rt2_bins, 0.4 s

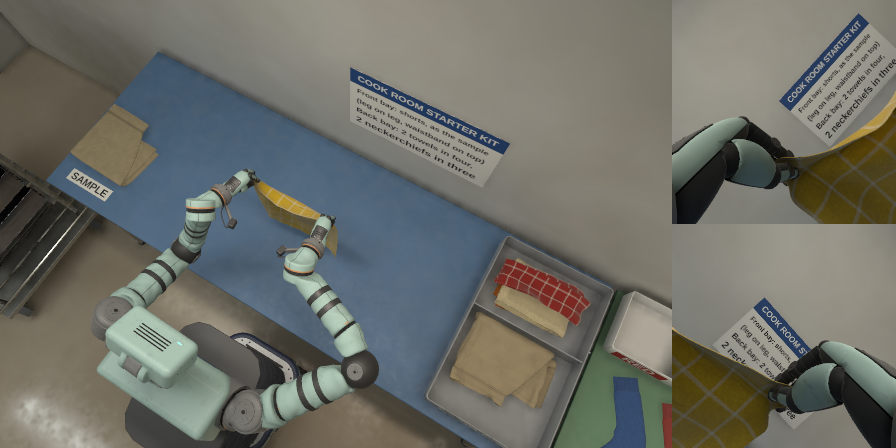R 590 -141 417, 54 2 -84, 84 4 54, 0, tips 15 39 103, 18 45 106, 4 32 102. L 593 113 418, 54 -8 -84, -83 13 -54, 0, tips 13 -38 104, 19 -42 105, 4 -35 104. Base. Camera 203 -425 1707, 28 19 -94, 51 -86 -2

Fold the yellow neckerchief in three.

0 128 128 128 128 128 128 255 128 128 128 128 128 128 128 128 128 128 128 128 128 128 128 255 128 128 128 128 128 128 128 128 128 128 128 128
